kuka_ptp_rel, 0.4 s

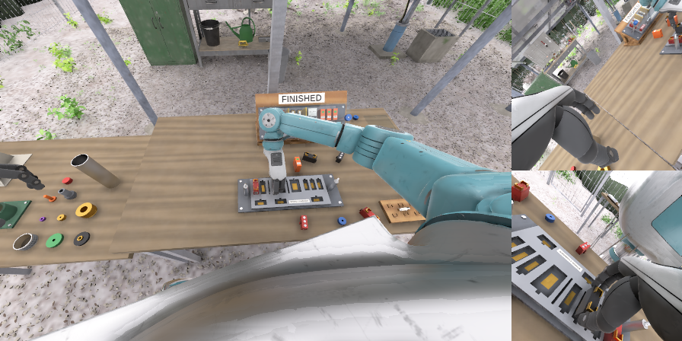R joints 57 31 -69 81 91 -104 -117, 372 -184 52, -1 -1 -100, -97 25 1, 48, tips 15 15 124, 22 77 125, 4 78 125. L joints 63 99 -59 119 100 -50 -11, 388 400 263, 1 0 -100, -87 50 -1, 66, tips 15 -6 124, 21 -88 125, 4 -87 125. Torso joints 385. Base. Head -18 57. Camera 110 -22 588, 52 -17 -84, -31 -95 0

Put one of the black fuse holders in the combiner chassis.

R: PTP_REL {A1 -0.47, A2 -0.77, A3 -0.54, A4 -1.75, A5 -0.92, A6 0.49, A7 -0.95}
R: GRIP(33.1)
L: GRIP(66.4)
